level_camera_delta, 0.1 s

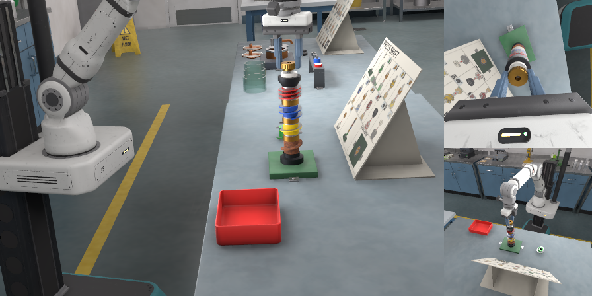R 142 331 1526, 1 100 0, -93 1 36, 36. Camera 1383, -2 33 94, 100 7 0

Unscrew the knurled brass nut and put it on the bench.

R500501500499438500484
